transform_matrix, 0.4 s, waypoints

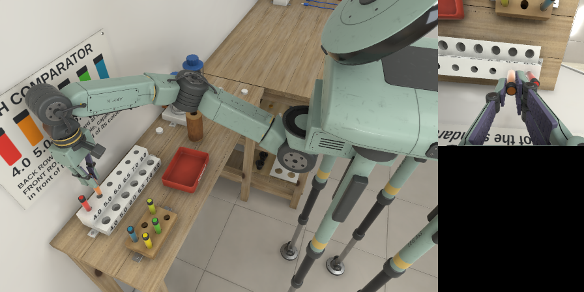R 750 263 148, -2 0 -100, 4 100 0, 14. Base. Camera 289 616 767, 19 -65 -73, -96 -27 -1
matrix: -0.999 0.039 -0.015 0.750 0.039 0.999 0.001 0.263 0.015 0.001 -1.000 0.148; gripper: 0.014
base: 0.000 0.000 0.000

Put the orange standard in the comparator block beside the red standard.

matrix: -0.999 0.039 -0.005 0.758 0.039 0.999 0.001 0.263 0.005 0.001 -1.000 0.137; gripper: 0.000
